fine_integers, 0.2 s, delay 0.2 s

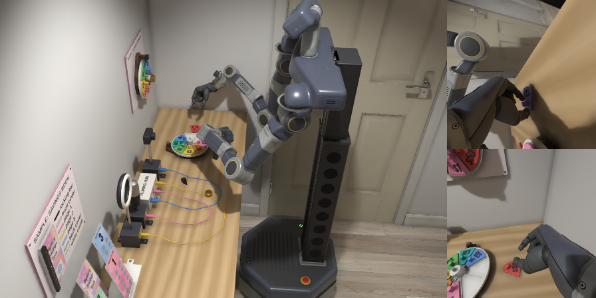R 502 -325 918, 28 58 -76, 90 -43 0, 8, tips 16 30 125, 15 63 125, 7 44 74, -10 40 66, -21 39 59. L 365 -153 826, 25 -60 -76, 93 38 0, 10, tips 15 -29 125, 15 -64 126, 6 -44 74, -10 -40 66, -22 -39 60. Base. Camera 242 1578 2148, 5 -79 -62, -100 -7 1
50230,-32491,91758,-22399,-14168,-8184,822,1554,3018,12485,1546,6279,12510,663,4401,7400,-1012,3981,6618,-2138,3916,5929,36476,-15339,82587,13993,20794,-5131,972,1519,-2926,12450,1523,-6442,12600,618,-4355,7397,-985,-4014,6568,-2167,-3943,5964,0,0,0

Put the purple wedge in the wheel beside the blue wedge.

50227,-32471,91775,-22402,-14173,-8183,838,1567,3036,12484,1534,6271,12505,658,4429,7386,-1021,4018,6534,-2109,3908,5935,36447,-15337,82627,13901,20858,-5097,0,1527,-3799,12451,1700,-5221,12604,653,-4373,7407,-986,-4015,6528,-2152,-3944,5972,-7,22,0
